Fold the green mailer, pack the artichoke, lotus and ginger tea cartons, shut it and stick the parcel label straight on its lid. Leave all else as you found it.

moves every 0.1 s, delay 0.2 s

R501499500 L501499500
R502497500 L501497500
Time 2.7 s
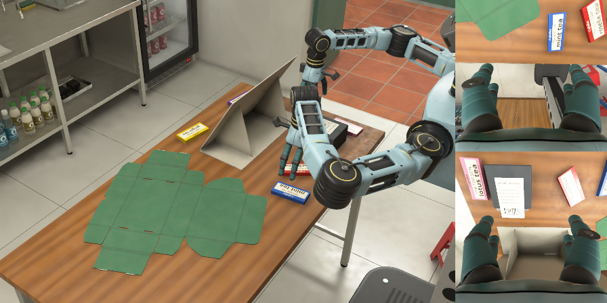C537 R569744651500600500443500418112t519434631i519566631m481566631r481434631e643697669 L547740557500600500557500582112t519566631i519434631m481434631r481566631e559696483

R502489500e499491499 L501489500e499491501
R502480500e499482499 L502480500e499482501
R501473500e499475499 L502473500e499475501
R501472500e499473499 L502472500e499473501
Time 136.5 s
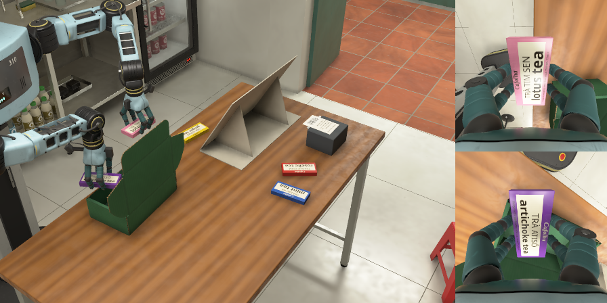C537 R397764568499600500501500600050t519468631i519534631m481533631r481467631e346698513 L419765636498600500582502443049t519531630i519466631m481466631r481532631e395691703

R512499506501477500500 L518498473499496498500
R512499507500477500500 L508499487
R511499507500476499500
R512499507500476499500
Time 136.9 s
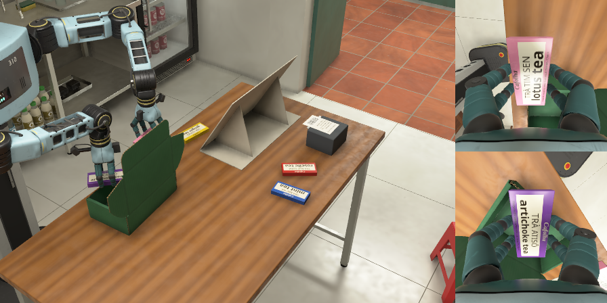C537 R402764570499600501472499596050t519468631i519534631m481533631r481467631e349698517 L429764622499600500586501449049t519531630i519466631m481466631r481532631e402691691

R512499507500476499500e508499513 L499499500
R512499506500477499500e509498514
R512499506500477499500e508497513
R512499506500477499500
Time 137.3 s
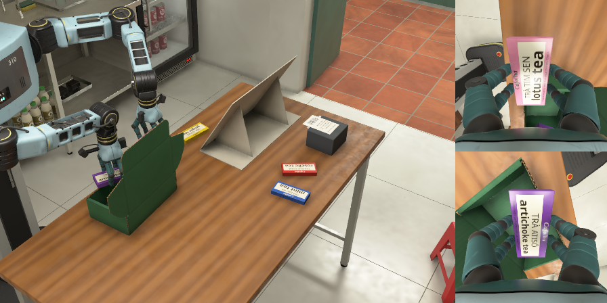C537 R407764573499600500445499584050t519468631i519534631m481533631r481467631e351698522 L429764622499600499586500450049t519531630i519466631m481466631r481532631e402691691

R512500507500476499500
R512505506500478499500
R512513504500481500500
R512527500500487500500
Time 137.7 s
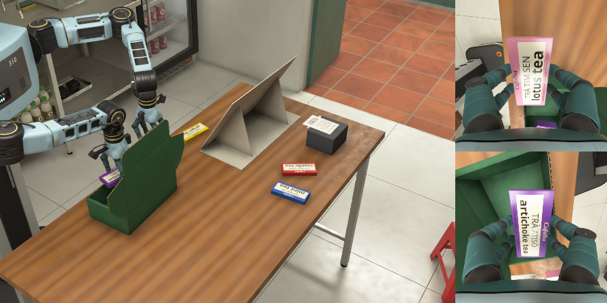C537 R411765575500600500424500565050t519468631i519534631m481533631r481467631e354698527 L429764622500600499586500450049t519531630i519466631m481466631r481532631e402691691

R512540497500491499500
R510549495
R508551494
R505545496
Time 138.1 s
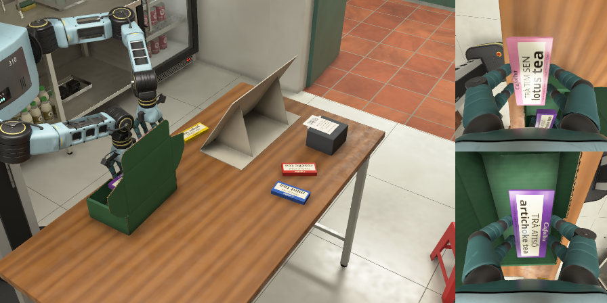C537 R416775576499600500414499551050t519468631i519534631m481533631r481467631e355705533 L429764622500600499586500450049t519531630i519466631m481466631r481532631e402691691

R502535497e501516516
R499522499
R499511499
R498505499
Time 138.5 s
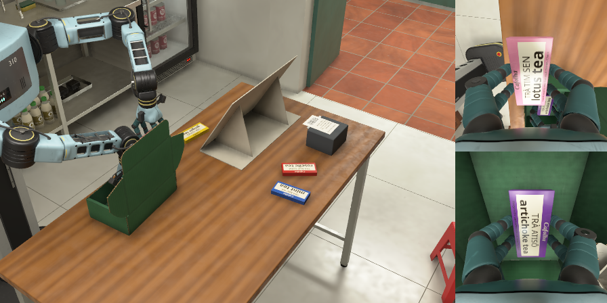C537 R418790574499600500414499551050t519468631i519534631m481533631r481467631e355711538 L429764622500600499586500450049t519531630i519466631m481466631r481532631e402691691

hold
hold
hold
Rt500508498i500485497m500485497r500514497
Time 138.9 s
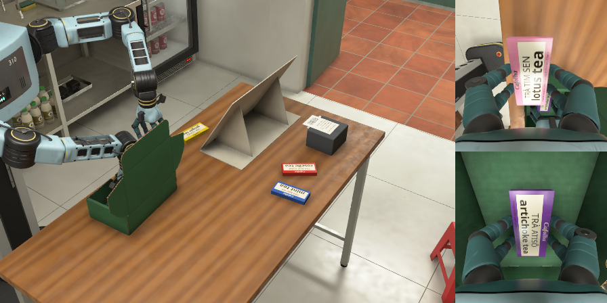C537 R418792574500600500414500551050t519468631i519534631m481533631r481467631e355712538 L429764622500600499586500450049t519531630i519466631m481466631r481532631e402691691

Rt500503499i500495499m500495499r500505499 Lt500489499r500480495
Rt500499500i500501500m500501500r500499500
Rt500497500i500503500m500503500r500497500
Rt500495500i500505500m500505500r500495500
Rt500489500i500511500m500511500r500489500
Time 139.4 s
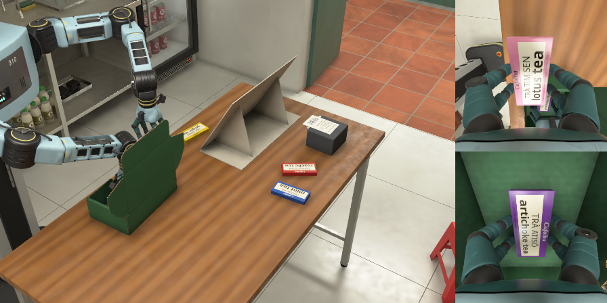C537 R418792574500600500414500551054t519466631i519536631m481535631r481465631e355712538 L429764622500600499586500450050t519532631i519466631m481466631r481532631e402691691

Ri500508500m500509500r500491500
Rt500494500i500505500m500506500r500494500
hold
hold
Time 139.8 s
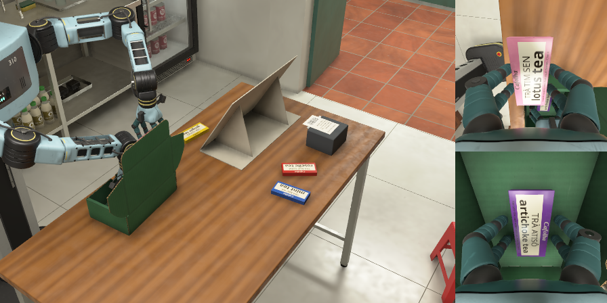C537 R418792574500600500414500551072t519455631i519544631m481544631r481456631e355712538 L429764622500600499586500450050t519532631i519466631m481466631r481532631e402691691

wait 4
R499495500
R499475500
R498454499
R494443495 L498499498
R488445489e496472473 L497499495
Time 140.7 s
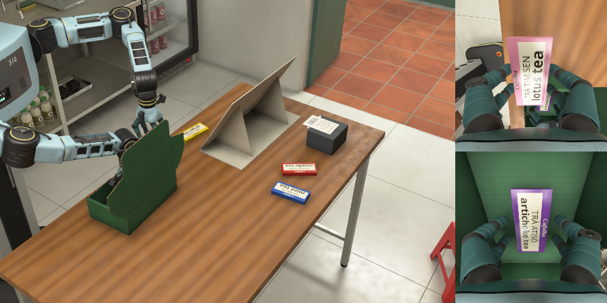C537 R419785574501600500414500551072t519455631i519544631m481544631r481456631e355708535 L429764622499600499586500450050t519532631i519466631m481466631r481532631e402691691

R477457480e489475464 L494499486
R467469471 L490499475
R457482462 L485499460
R452489456 L481498448
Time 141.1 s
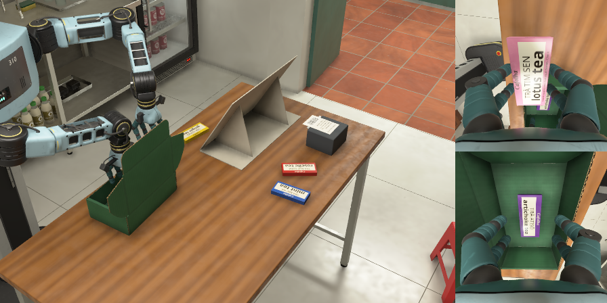C537 R412769569501600500414501551072t519455631i519544631m481544631r481456631e352699522 L428764618499600499586500450050t519532631i519466631m481466631r481532631e403691688

R449493453 L478498440e511500448
R447495453501500502500 L477499436
R447495453 L477499436
R449495455 L477502438
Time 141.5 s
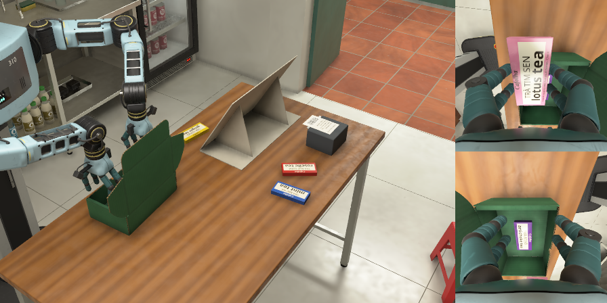C537 R396766553501600500414501551072t519455631i519544631m481544631r481456631e337697504 L422764598499600500586501449050t519532631i519466631m481466631r481532631e407691671

R460496465 L483512447
R472497477 L491525458
R486499489 L501539473
L507548484
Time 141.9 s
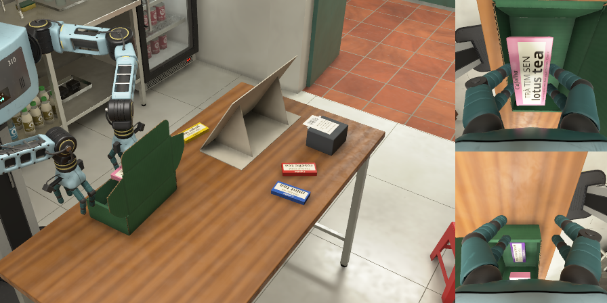C537 R381764540501600501414500551072t519455631i519544631m481544631r481456631e321696494 L416768578499600500586501450050t519532631i519466631m481466631r481532631e406695652

L508546494
L505538498
L502525501
L500515502
